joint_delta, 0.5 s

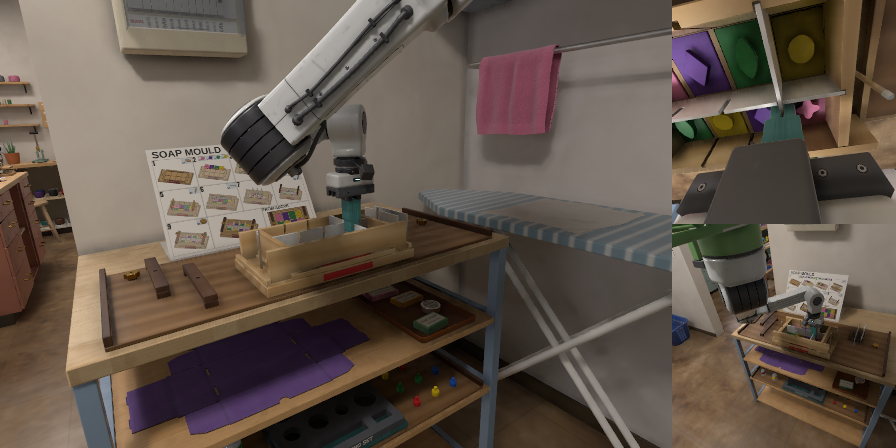R joints -54 51 91 102 -52 -96 -46, 735 -48 927, 0 0 -100, 1 -100 0, 3. Torso joints 569. Base. Camera 25 407 1162, 83 -49 -26, -51 -86 -5

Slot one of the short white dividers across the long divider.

R500499501497501502502512 B500500500
